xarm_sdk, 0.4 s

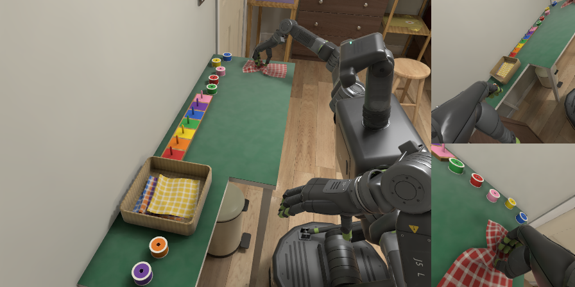R 350 -767 843, 0 0 -100, 98 -18 0, 20, tips 15 28 125, 21 64 125, 4 64 125, -12 64 122, -27 66 109. L 285 333 1084, 0 0 -100, -86 52 0, 96, tips 15 12 123, 21 -106 124, 4 -106 125, -13 -107 122, -28 -104 102. Base. Camera 446 702 1598, 7 -74 -67, -100 -9 -1
right.set_servo_cartesian([350.2, -766.9, 842.7, 179.9, 0.1, 79.7])
right.set_gripper_position(181)
right.move_thumb(15.0, 28.3, 124.5)
right.move_index(20.9, 63.7, 125.3)
right.move_middle(3.8, 63.8, 125.5)
right.move_ring(-12.1, 64.2, 121.7)
right.move_little(-27.2, 66.5, 109.4)
left.set_servo_cartesian([285.3, 333.4, 1083.9, -180.0, -0.1, -121.1])
left.set_gripper_position(850)
left.move_thumb(15.1, 12.0, 123.1)
left.move_index(21.1, -105.7, 124.2)
left.move_middle(4.0, -106.2, 125.3)
left.move_ring(-12.5, -106.9, 121.5)
left.move_little(-28.1, -104.4, 102.2)
base.move(0.0, 0.0, 0.0)

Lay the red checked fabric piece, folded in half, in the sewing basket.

right.set_servo_cartesian([350.2, -766.8, 844.0, 179.9, 0.1, 79.7])
right.set_gripper_position(176)
right.move_thumb(14.9, 29.2, 124.3)
right.move_index(20.9, 64.0, 125.3)
right.move_middle(3.9, 64.1, 125.5)
right.move_ring(-12.1, 64.4, 121.7)
right.move_little(-27.1, 66.6, 109.4)
left.set_servo_cartesian([285.2, 333.5, 1083.9, -180.0, -0.3, -121.1])
